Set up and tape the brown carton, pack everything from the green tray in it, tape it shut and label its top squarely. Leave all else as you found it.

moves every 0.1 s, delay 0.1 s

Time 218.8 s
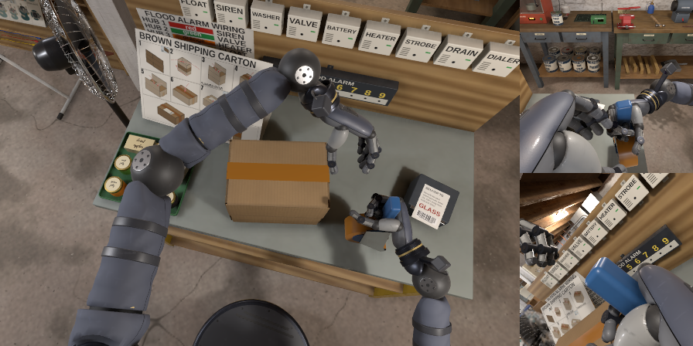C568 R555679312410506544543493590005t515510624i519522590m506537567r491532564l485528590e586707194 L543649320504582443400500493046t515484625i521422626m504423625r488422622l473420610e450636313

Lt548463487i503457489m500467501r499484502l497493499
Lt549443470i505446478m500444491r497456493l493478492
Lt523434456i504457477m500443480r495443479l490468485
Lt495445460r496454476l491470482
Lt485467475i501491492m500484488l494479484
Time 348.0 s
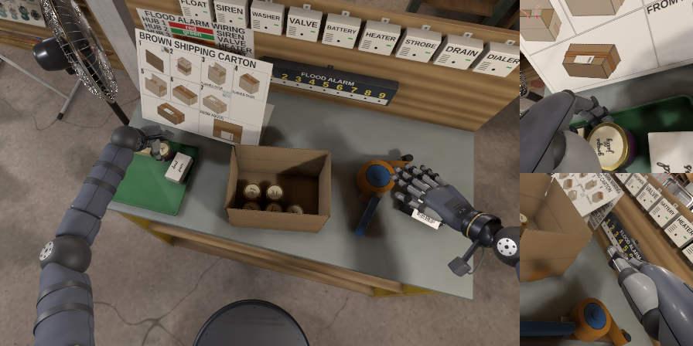C568 R589687308488597519449477583027t555604574i526641600m504651606r483644598l460623585e625625205 L418736372510598483508483402052t515488624i524420626m506421625r490460566l478461559e394675279

L500500500i500505500m500501500
Li500505500m500499500
Li500506500
Lt500494500i499502500m500503500
Lt501487499i499504499m500507498r500500498l501500498
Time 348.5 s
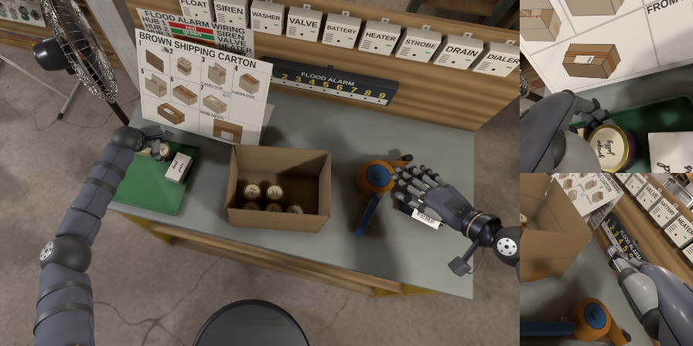C568 R589687308488597519449477583027t555604574i526641600m504651606r483644598l460623585e625625205 L418736372510598484508483402052t515491624i524426626m506422626r490460566l478461559e394675279

Lt501480498i499507499m500510498r500500497
Li499509498l501500497
Lt501482498i499511498m500510498r500500497
Lr500500497l501500498
L500497500l500500498
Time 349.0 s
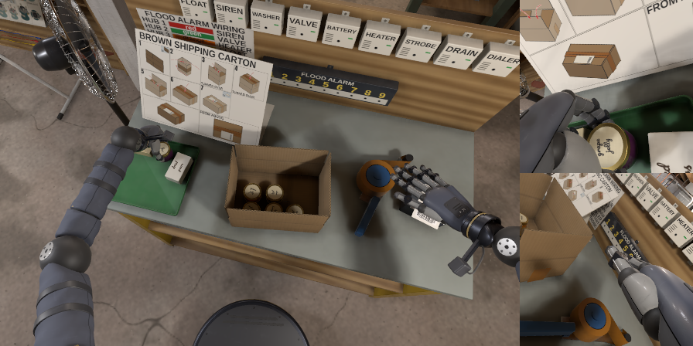C568 R589687308488597519449477583027t555604574i526641600m504651606r483644598l460623585e625625205 L418736372510598484508483402046t515487624i524425626m507425625r490460562l479461556e394675279

L500491500r500500497l500500498
L501480500
L504467499500501500500r500499497l500499498
L513458496500504500500
L525454492500507499500e493486504
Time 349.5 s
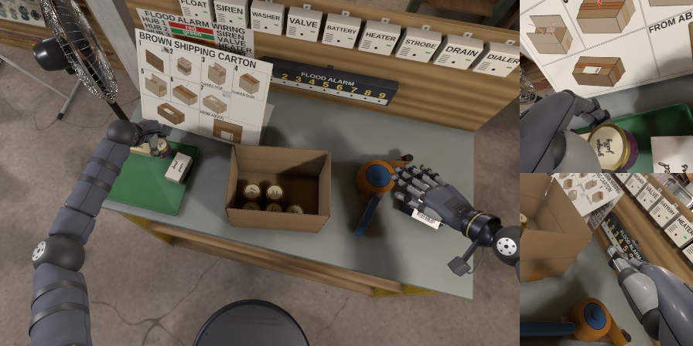C568 R589687308488597519449478583027t555604574i526641600m504651606r483644598l460623585e625625205 L419725372510598484507483402046t515487624i524426626m507426625r490460558l479460553e392673279

L535454488499509500500r499499499l500499498e496485505
L544453485499511500500
L551454483500513500500
L556455480500514499500m499509497r500499499
L561458477499515499500
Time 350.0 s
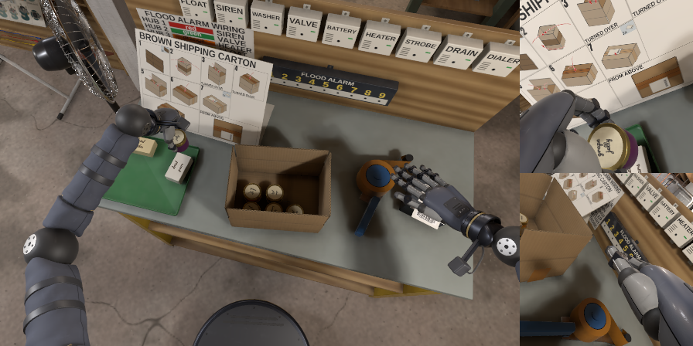C568 R589687308488597519449478583027t555604574i526641600m504651606r483644598l460623585e625625205 L442701364506598482487483402046t515487624i524426626m507426625r490459557l478459551e391666282

L565462475499516500500
L570469473499516500500e531489518
L572476473500517500500e534489517
L573482474500517500500
L572487474500518500500
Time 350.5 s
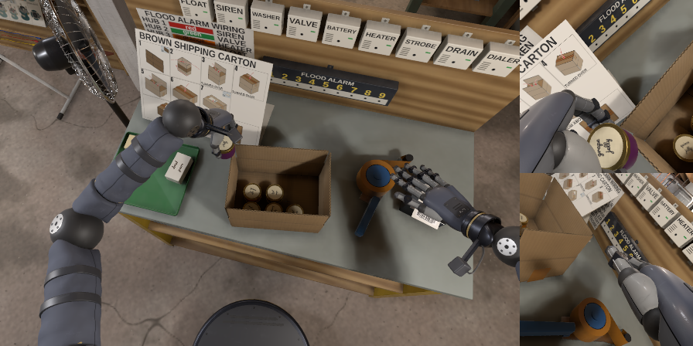C568 R589687308488597519449478583027t555604574i526641600m504651606r483644598l460623585e625624205 L478684350500598481458483411046t515487624i524426626m506426625r490458556l478459551e405660290

L570493475500518500500
L568498476499518499500
L563504479499517499500
L554510481500515499500
L540520486501512499500
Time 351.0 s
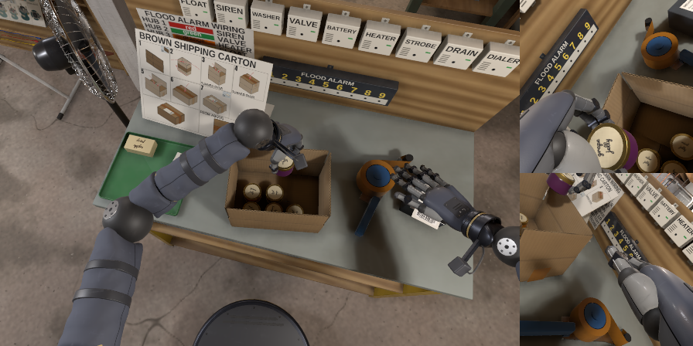C568 R589687308488597519449478583027t555604574i526641600m504651606r483644598l460623585e625624205 L515683337494598481431482430046t515487624i524426626m506426625r490458556l478459551e431658295

L523532491501507500500
L509541496500503500500
L502546498e498520493
L499548500
L499549500
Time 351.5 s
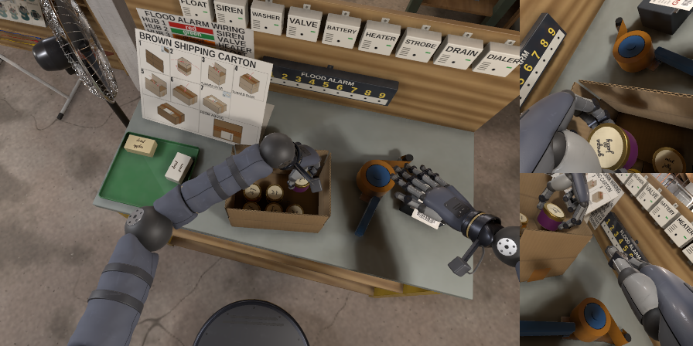C568 R589687308488597519449477583027t555604574i526641600m504651606r483644598l460623585e625625205 L524703333492598482425482437046t515487624i524426626m506426625r490458556l478459551e440665292

L500549500
L501548500
L500544500t500482498r500499499
L499535499
L499525499
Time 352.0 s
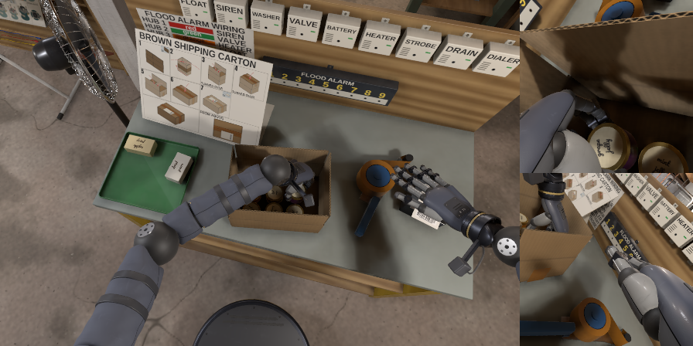C568 R589687308488597519449477583027t555604574i526641600m504651606r483644598l460623585e625625205 L524729334492598482425482437046t515487624i524426626m506426625r490457556l478459551e441676287

L500516499
L500508500
L500503500
hold
hold
Lt500491499i500505499m500504499
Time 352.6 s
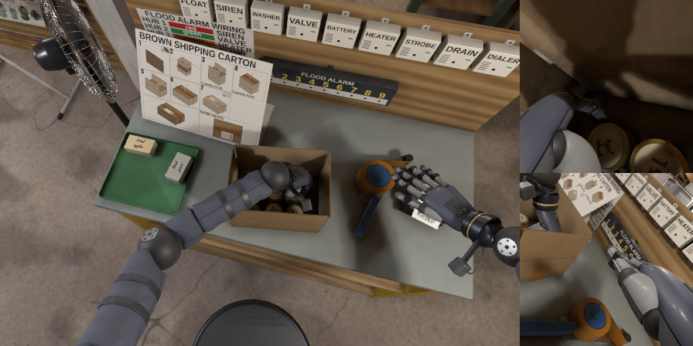C568 R589687308488597519449477583027t555604574i526641600m504651606r483644598l460623585e625625205 L524735333492598482425482437046t514487624i524426626m506426625r490457556l478459551e442680284

Lt500501500i500501500m500501500
Lt500501500i500498500m500499500
Lt500502500i500497500m500497500
Lt500502500i500496500m500496500
Lt500507500i500490500m500490500r500501502l500501501
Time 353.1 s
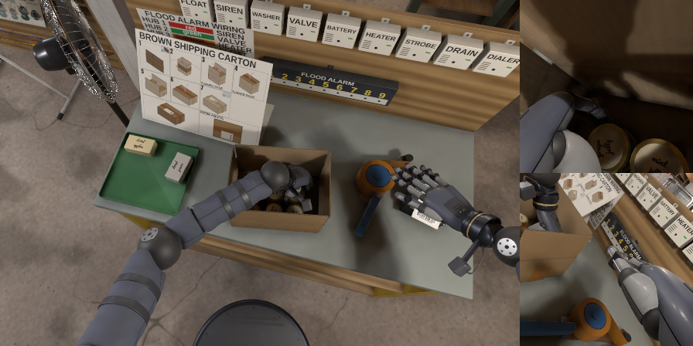C568 R589687308488597519449477583027t555604574i526641600m504651606r483644598l460623585e625625205 L524735333492598482425482437052t514490624i524423626m506423625r490457556l478459551e442680284

Lt501515500i500483500m500483500r500503503l500502505
Lt501510500r500502506
Lt500504500r500501504
Lt500499500l501500502
Lt500499500r500500502l501500502
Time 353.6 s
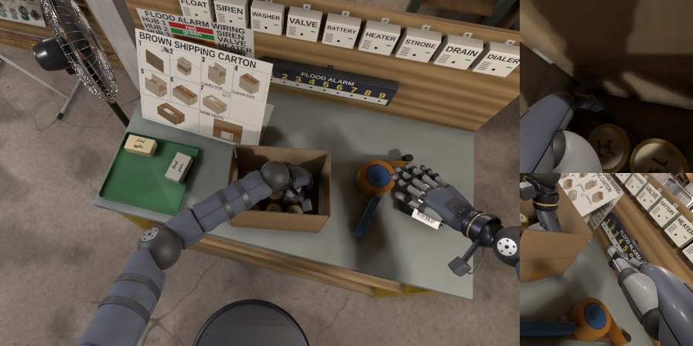C568 R589687308488597519449477583027t555604574i526641600m504651606r483644598l460623585e625625205 L524735333492598482425482437080t515501625i524406626m506406625r490460561l478461556e442680285

hold
L500494500r500500502l500500502
L500484500r500500502l500500502
L500471500r500500502e494488508
L499459500r500500502e493483511
L499452500r500500502e495481511
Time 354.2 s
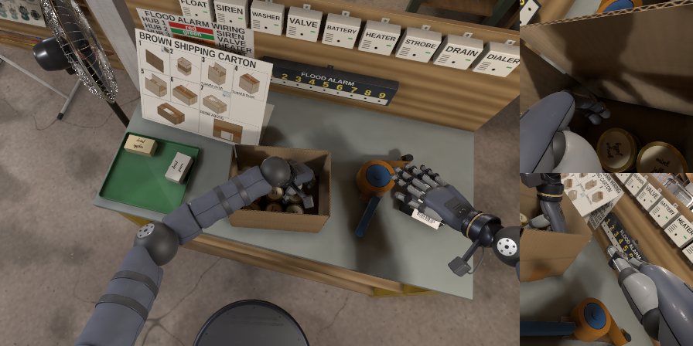C568 R589687308488597519449477583027t555604574i526641600m504651606r483644598l460623585e625625205 L524726333492598482425483437080t515501624i524406626m506406625r490460565l478461559e440677286

L500450500e497480510
L500450500e499478510
L500451500
L497452501500500499500
L493456502
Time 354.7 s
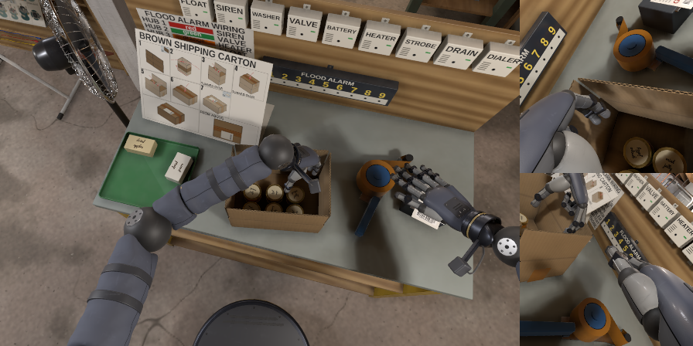C568 R589687308488597519449477583027t555604574i526641600m504651606r483644598l460623585e625624205 L524699334493598482425483436080t515501624i524406626m506406625r490460566l478461559e439666292

L481465507501498498500
L466477512502495496500
L452488518502493494500
L441495522503492494500
L435500524504491495500
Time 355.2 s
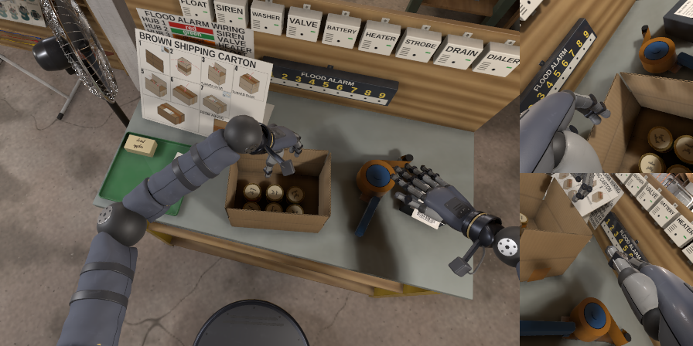C568 R589687308488597519449477583027t555604574i526641600m504651606r483644598l460623585e625625205 L507685340501599486429491430080t515501625i524406626m506406625r490460566l478461559e427662294

L433504526504491496500e449506487
L433508527503490497500
L431512527503490497500
L430517527503490499500
L429520528503490500500
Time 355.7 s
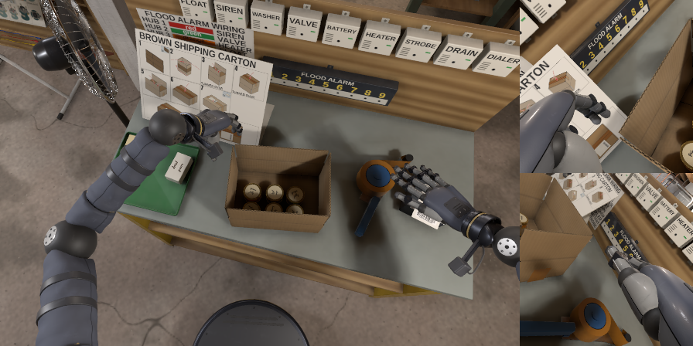C568 R589687308488597519449477583027t555604574i526641600m504651606r483644598l460623585e625625205 L470689355510599494443501418080t515501624i524406626m506406625r490460566l478461559e400667286

L430522527503490501500
L431525525502490502500
L433526523501490503500
L435527521501490503500e486498491
L437526519501491504500
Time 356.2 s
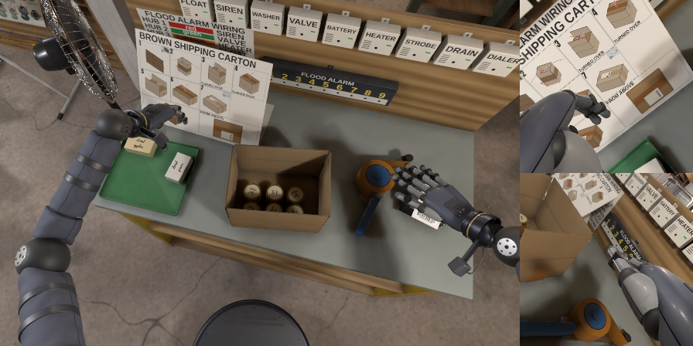C568 R589687308488597519449477583027t555604574i526641600m504651606r483644598l460623585e625625205 L433702369508600499459502409080t515501625i524406626m506406625r490460566l478461559e387669277

L439525518501492504500
L443525516501492504500
L447524514500493504500
L461517510500495504500
L482507504
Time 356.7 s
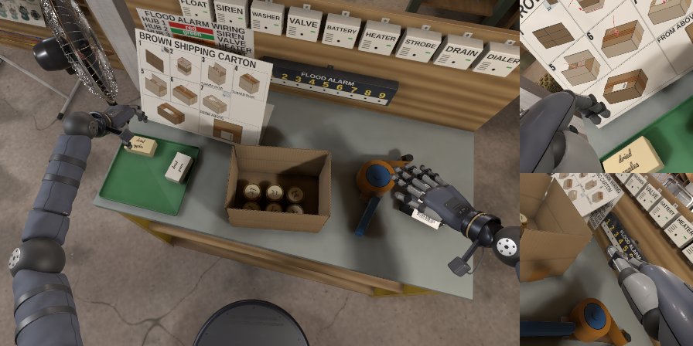C568 R589687308488597519449477583027t555604574i526641600m504651606r483644598l460623585e625624205 L401716378501600499473500404080t515501624i524406626m506406625r490460566l478461559e385668276

L497501501
hold
hold
hold
hold
hold
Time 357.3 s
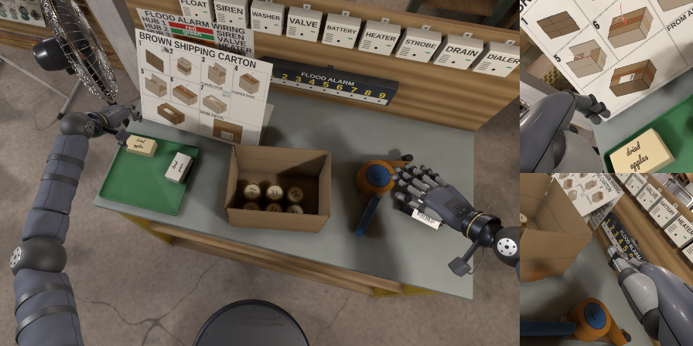C568 R589687308488597519449477583027t555604574i526641600m504651606r483644598l460623585e625624205 L399717379500600500474500404080t515501624i524406626m506406625r490460566l478461559e385667277

L501500500
hold
hold
hold
L500514499500499500500t500496500i500504500m500505500
L500527499
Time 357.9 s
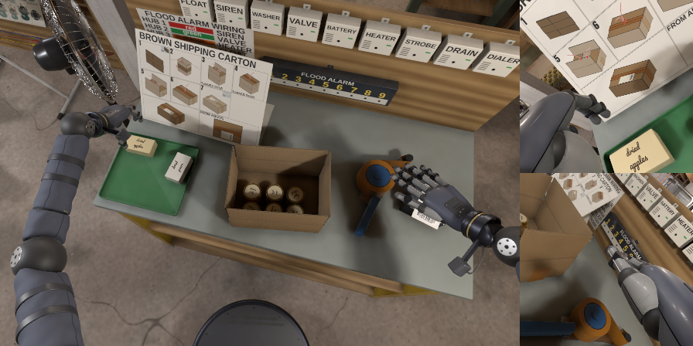C568 R589687308488597519449477583027t555604574i526641600m504651606r483644598l460623585e625624205 L399717379500600500474500403080t515501625i524406626m506406625r490460566l478461559e385667277

L500532499t500496500i500504500m500505500
L500529500t500496500i500504500m500505500
L500526500t500496500i500504500m500505500
L500520500t500496500i500504500m500505500
L500515500t500496500i500504500m500505500
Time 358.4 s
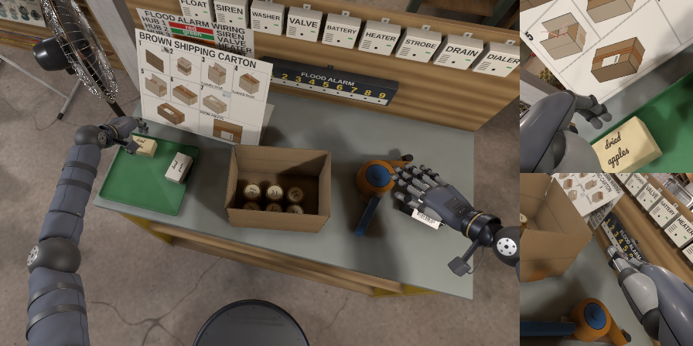C568 R589687308488597519449477583027t555604574i526641600m504651606r483644598l460623585e625624205 L399733379500600500474500403066t515494625i524413626m506415625r490460566l478461559e390673277

L500511500t500496500i500504500m500505500
Lt500496500i500505500m500505500
Lt500496500i500505500m500505500
Lt500496500i500505500m500505500
Lt500496500i500505500m500505500
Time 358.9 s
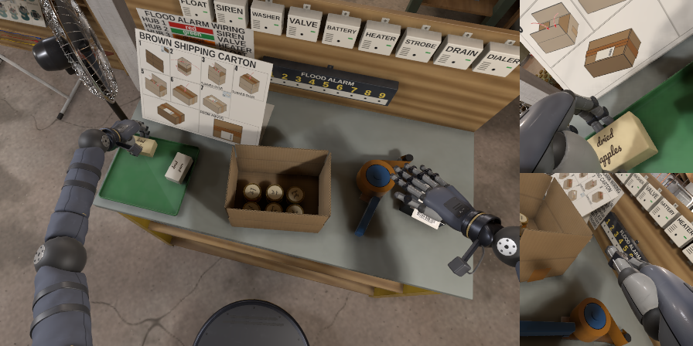C568 R589687308488597519449477583027t555604574i526641600m504651606r483644598l460623585e625624205 L399737379500600500474500403053t515489625i524420626m506422625r490460566l478461559e392674278

Lt500496500i500505500m500505500
Lt500501500i500506500m501500500
Lt500501500i500506500
Lt500496499i500501499m500502499
Lt501487499i499503499m500506499r500500498l501500499
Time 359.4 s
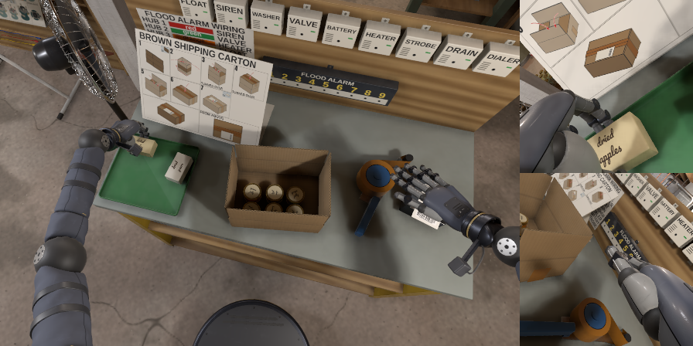C568 R589687308488597519449477583027t555604574i526641600m504651606r483644598l460623585e625624205 L399737379500600500474500403049t515489625i524426626m507424626r490460566l478461559e392674278

Lt501481498i499506499m499509498r500500497l501500497
Lt501481498i499508499m500509498
Li499510498m500510497r500500497
L500495500t501482497r500500497l500500498
L500487499l500500498
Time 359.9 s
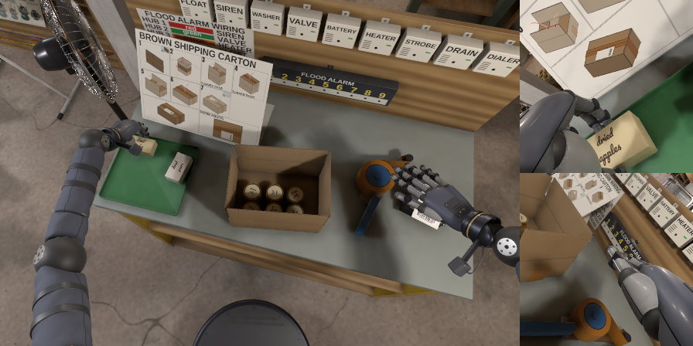C568 R589687308488597519449477583027t555604574i526641600m504651606r483644598l460623585e625624205 L399736379500600500475500403044t515486625i524426625m507426625r490460562l479461556e392674278

L503474499r500500497l500499498
L508465498500502500500e485489497
L520462495500506499500i499509499r500499497l500499498
L531463492500509499500
L541463489500511500500
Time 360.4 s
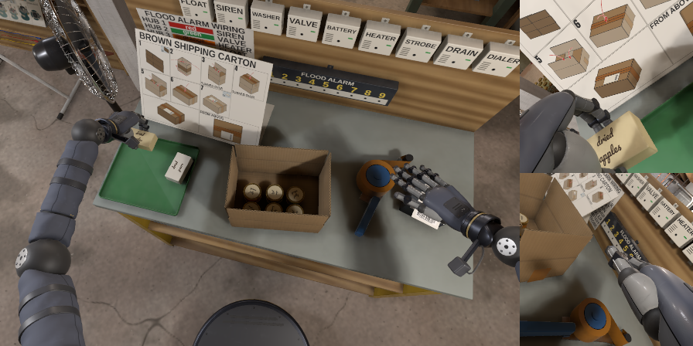C568 R589687308488597519449477583027t555604574i526641600m504651606r483644598l460623585e625625205 L405721377500600500469500405044t515486624i524426625m507426625r490459558l479460553e386670276

L547464487499512500500r499499498l500499498
L551464484499514500500
L555464481500515500500
L557465479500516499500r500498499
L559467477499517499500e510491511
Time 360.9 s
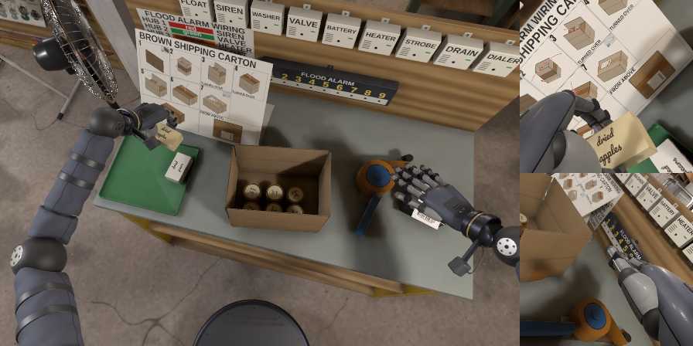C568 R589687308488597519449478583027t555604574i526641600m504651606r483644598l460623585e625625205 L432701368499600501446500416044t515486624i524426626m507426625r490458556l478459551e385667277

L561468474499518500500
L562470472499518500500
L563474471500519499500
L563477471500519499500
L564482469499520500500
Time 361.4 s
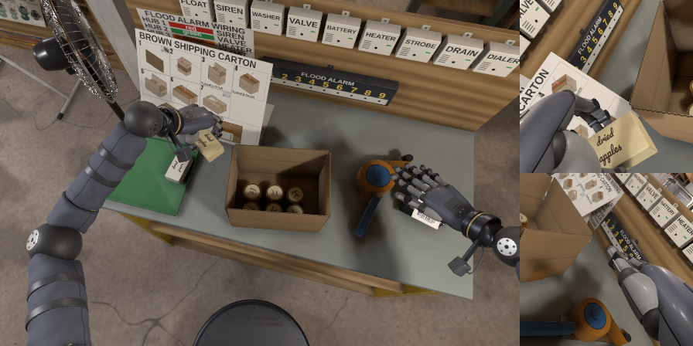C568 R589687308488597519449478583027t555604574i526641600m504651606r483644598l460623585e625624205 L466685353500600501421500439044t515486624i524426626m507426625r490457556l478459551e394664284

L564485469500521500500
L562491470500522499500
L560495471500522499500
L558501472499522500500
L555505474500522500500e541497508
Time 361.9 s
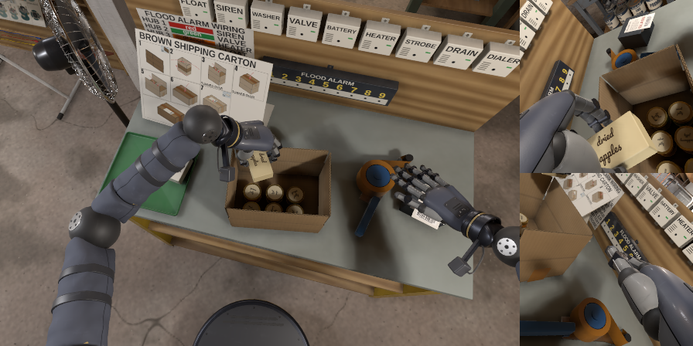C568 R589687308488597519449478583027t555604574i526641600m504651606r483644598l460623585e625624205 L500680337500600500403500475044t515486624i524426626m507426625r490457556l478459551e413662292

L549512476500521500500e537499504
L540519480500518499500
L526529487500512499500
L513538492500507499500
L504544497
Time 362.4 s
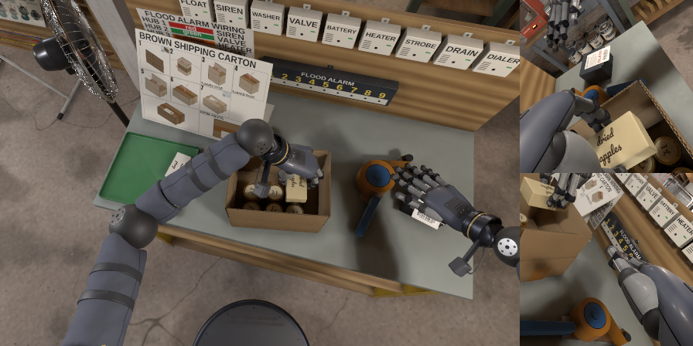C568 R589687308488597519449477583027t555604574i526641600m504651606r483644598l460623585e625624205 L521691326500600500400500507044t515486624i524426626m507426625r490457556l478459551e432664293

L500548499
L499549500500500500500
L500547500
L500540500
L500530500
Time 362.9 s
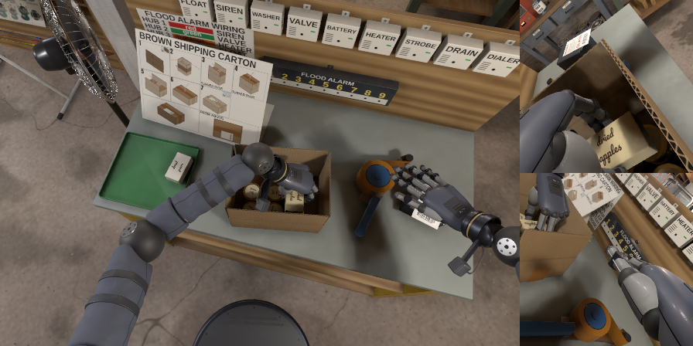C568 R589687308488597519449477583027t555604574i526641600m504651606r483644598l460623585e625624205 L522717326500600500400500509044t515486624i524426626m507426625r490457556l478459551e433676288

L500520499
L500512499
L499506500
hold
hold
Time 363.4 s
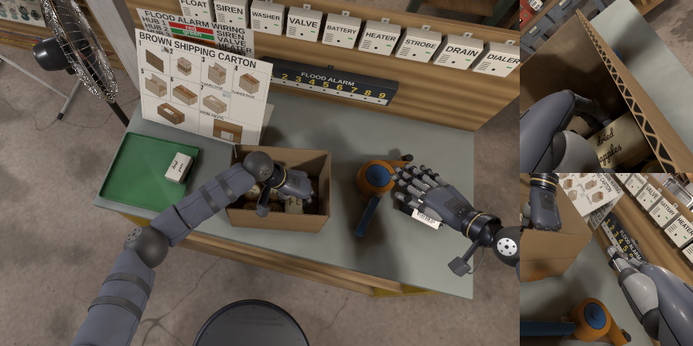C568 R589687308488597519449477583027t555604574i526641600m504651606r483644598l460623585e625624205 L522725326500600500400500509044t515486624i524426626m507426625r490457556l478459551e434680285

hold
hold
hold
L499500500
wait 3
Lt500491499i500505499m500505499
Lt501500500i500501500m500501500
Lt500501500i500498500m500498500
Lt500502500i500497500m500497500
Lt500503500i500496500m500496500
Lt500507500i500491500m500491500r500501502l500501501
Lt500514500i500484500m500484500r500504504l501503503
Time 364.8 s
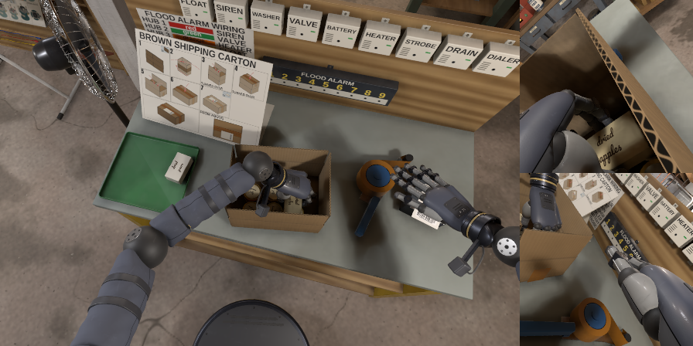C568 R589687308488597519449477583027t555604574i526641600m504651606r483644598l460623585e625624205 L522725326500600500400500509051t515489625i524423626m507423625r490457556l478459551e434680285

Lt500511500i500485500m500485500r500501505l501502505
Lt500506500r500501503
Lr500499505
Ll500499503
hold
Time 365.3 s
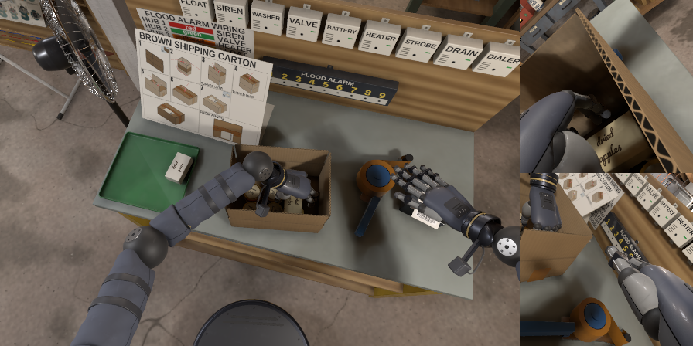C568 R589687308488597519449477583027t555604574i526641600m504651606r483644598l460623585e625624205 L522725326500600500400500509080t515501625i524406626m507406625r490459561l479461556e434680285

L500494500r500500502l500500502
L499484500l500500501
L499471500r500501501l500500501e495487509
L500459500r500501501l500500501
L500452500
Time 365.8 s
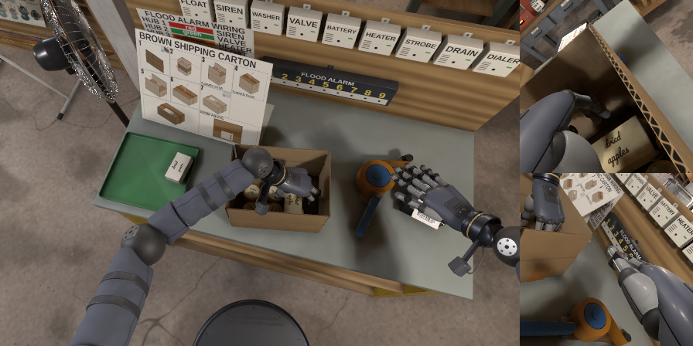C568 R589687308488597519449477583027t555604574i526641600m504651606r483644598l460623585e625625205 L521718326500600500400500509080t515501625i524406626m507406625r490459565l478460559e433677287

L500451500
L499452501499498501500
L496454503498496502500
L490458509496490504500
L483464516493481507500
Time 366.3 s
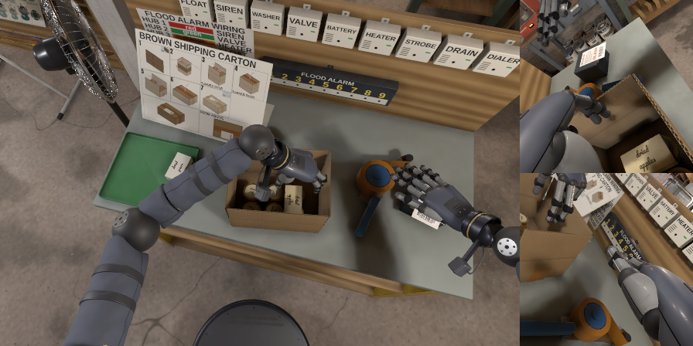C568 R589687308488597519449477583027t555604574i526641600m504651606r483644598l460623585e625625205 L521692327499600499400499506080t515501625i524406626m507406625r490460566l478460559e432666293

L476469522490473510500
L470474525489467512500
L465478525490463513500e492471507
L461482524491460514500e489473505
L457489521492457514500e486479503
